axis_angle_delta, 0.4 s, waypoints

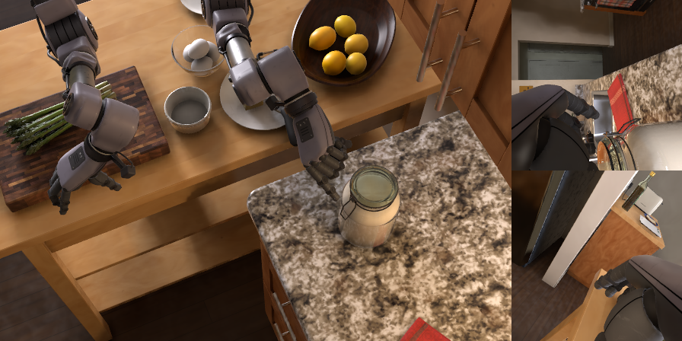R 590 -193 1029, 1 0 -100, 10 -99 0, 96, tips 15 -12 123, 26 105 124, 5 106 125, -16 106 122, -40 102 103. L 720 300 1120, 38 65 -66, -89 45 -7, 71, tips 15 12 123, 26 -105 125, 5 -44 74, -11 -40 66, -27 -38 59. Base. Camera 1344 2 2389, -46 10 -88, 26 96 -3

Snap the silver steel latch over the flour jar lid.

right position: 0.0 0.0 0.0
left position: 1.0 -4.2 6.4; rotation: 0.39 0.73 0.56 0.1; gripper: 7.1; thumb: 0.0 -0.1 0.1; index: 0.0 0.0 0.0; middle: 0.0 0.0 -0.1; ring: 0.0 0.0 0.0; little: 0.0 0.0 0.0
